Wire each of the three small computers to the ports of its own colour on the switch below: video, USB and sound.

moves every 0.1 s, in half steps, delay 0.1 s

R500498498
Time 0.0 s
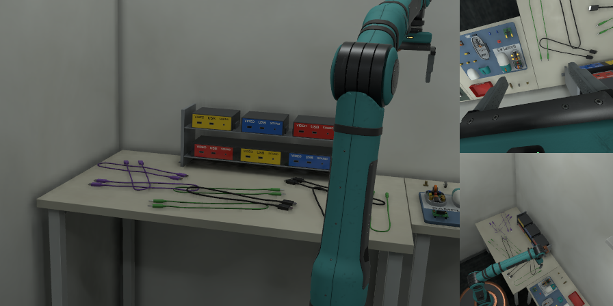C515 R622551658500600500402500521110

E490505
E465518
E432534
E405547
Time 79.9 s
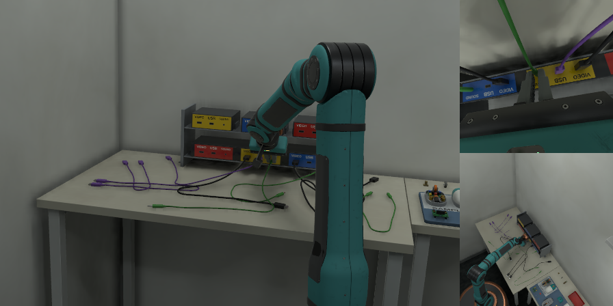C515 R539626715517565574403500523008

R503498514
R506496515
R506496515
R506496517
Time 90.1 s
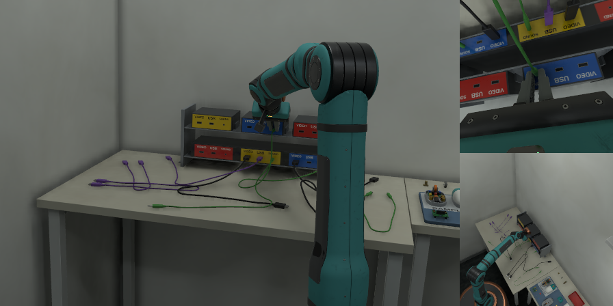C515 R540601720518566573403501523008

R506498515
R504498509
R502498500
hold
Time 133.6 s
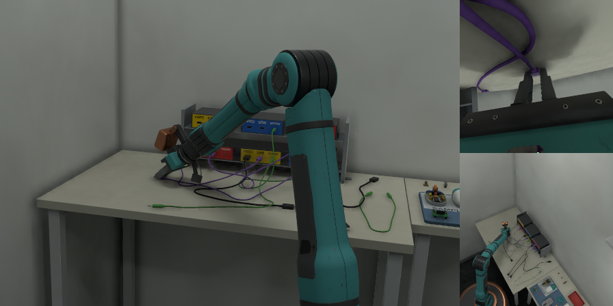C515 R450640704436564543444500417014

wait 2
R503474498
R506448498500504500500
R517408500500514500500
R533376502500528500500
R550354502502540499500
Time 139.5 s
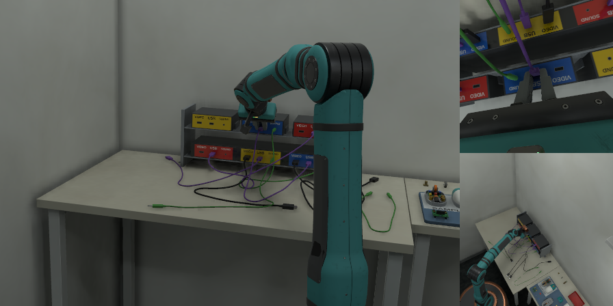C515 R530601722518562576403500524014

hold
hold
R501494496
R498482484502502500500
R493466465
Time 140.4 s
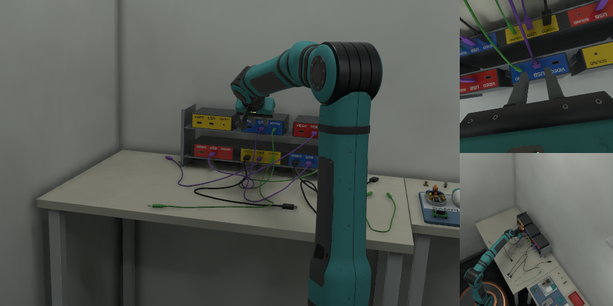C515 R528595711520562576403500526029

R532500385489560505500
R544510402487572506500
R550514415486578508500
R552516421487580510500
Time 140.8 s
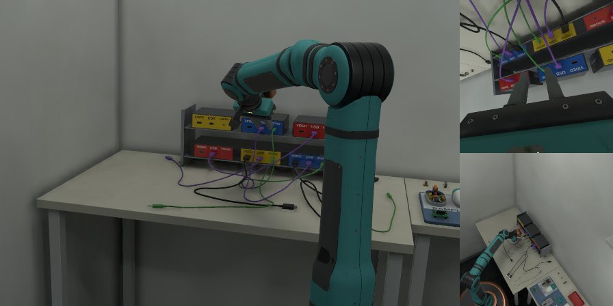C515 R532595693539566564415499553029

R551516420487580509500
R552516420488580511500
R549516420489580512500
R548516419490580513500
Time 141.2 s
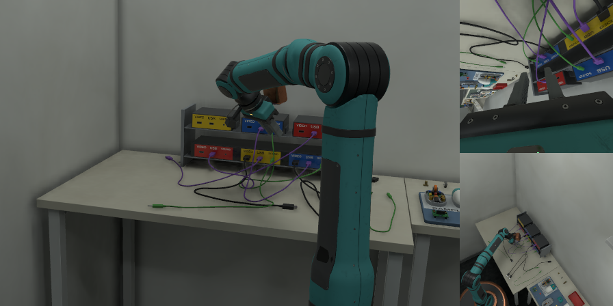C515 R540598681557572539444499583029

R545516420492580514500
R546516420493580515500
R544516420495580515500
R542518421497580516500
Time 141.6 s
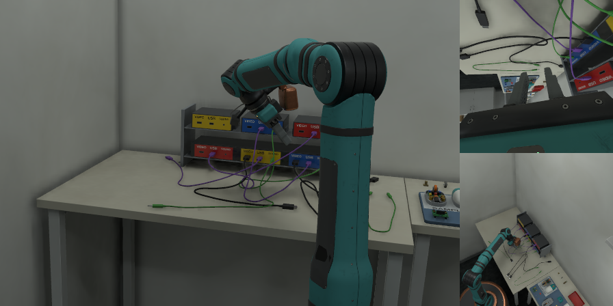C515 R547600669562578511483499599029

R539518422498580514500
R539516422500580514500
R537516424501582514500
R538516425505582515500
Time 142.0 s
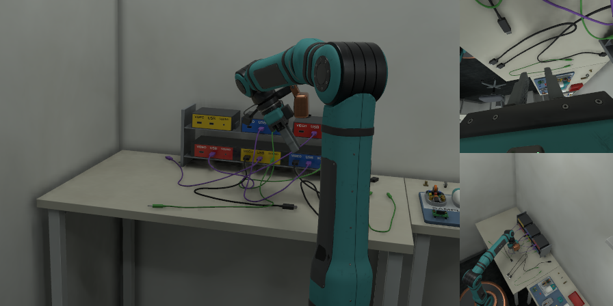C515 R553603657554583486525500597029

R537516425507580515500
R535516427508580514500
R535514429507578512500
R533516431508578511500
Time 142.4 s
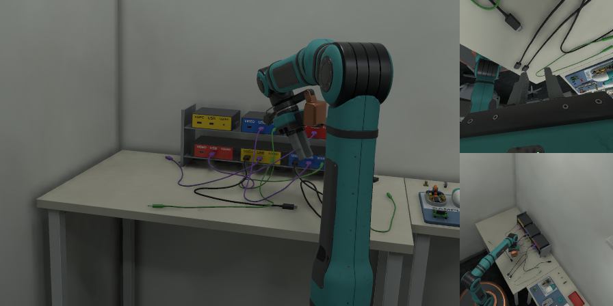C515 R558606646538587470564499577029

R534516431509578510500
R533522430512576508500
R531536429513572506500
R529548432511564504500
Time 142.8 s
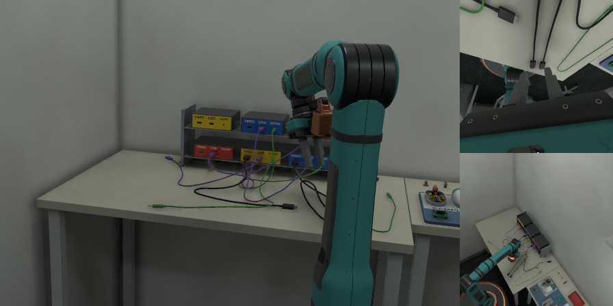C515 R563609636519591463589500545029

R523554442507546503500
R514550458
R507534475
hold
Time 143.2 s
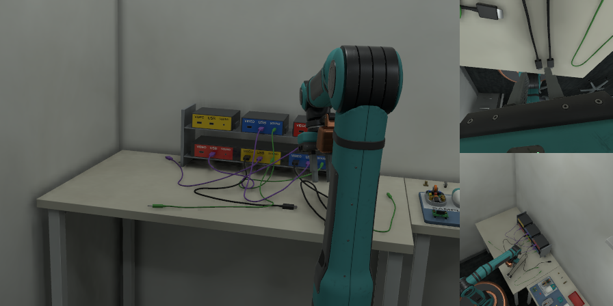C515 R567618627508593463598501522029

hold
hold
hold
R503516486496502499500
R507534475492504498500
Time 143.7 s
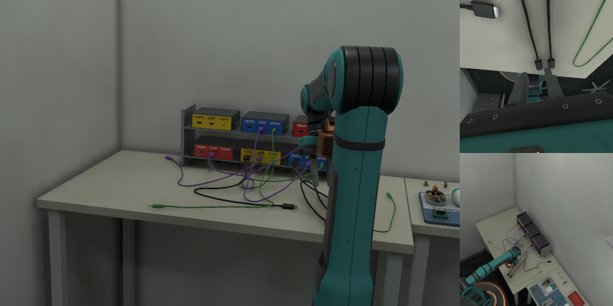C515 R567619626508593463598501521029

R510562461488506497500
R512578453486506497500
R510580451
R509568453
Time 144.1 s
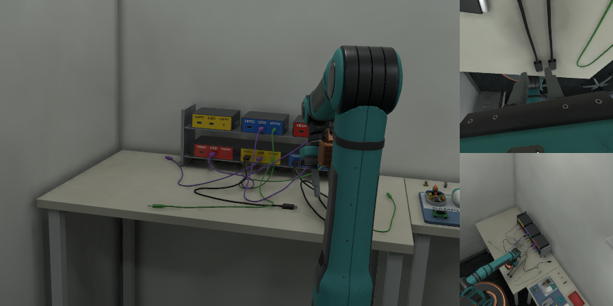C515 R568627622508591458598501519029

R508554455
R508542457
R507536459
R506528465
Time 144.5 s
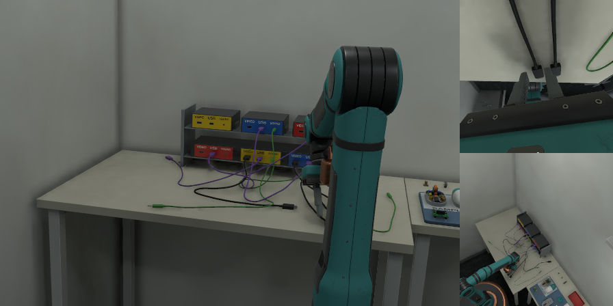C515 R570637615508589456598501518029

R505518474
hold
hold
hold
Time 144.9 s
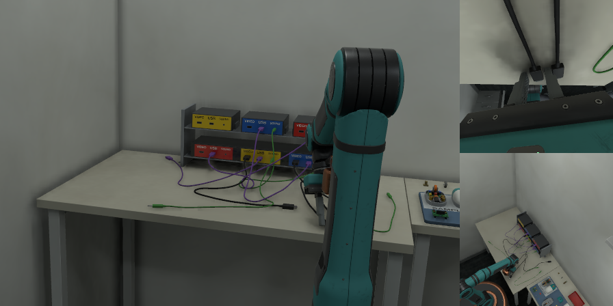C515 R570641610508589456598501518029

R498498498500502500470
hold
hold
hold
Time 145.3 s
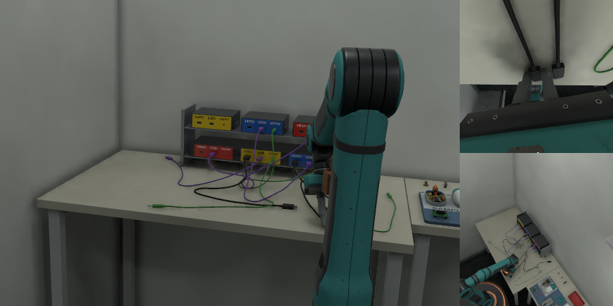C515 R570641610507589456599501517019

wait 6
R500490502510500500500
R499480504520498503500
R498458510528490505500
R498438514529480507500
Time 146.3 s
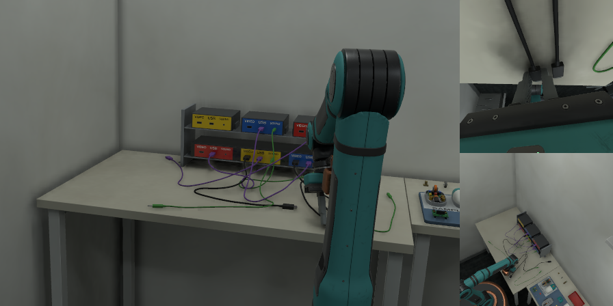C515 R570639611507592460598500518018

R498416522518464503500
R500402527502448498500
R502392532489434493500
R503390535482428490500
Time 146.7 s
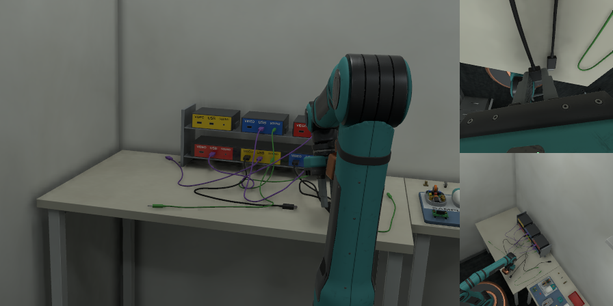C515 R570627614512595470593500537018

R502394540483426488500
R501402547485426489500
R498418558488424489500
R494434570492424491500
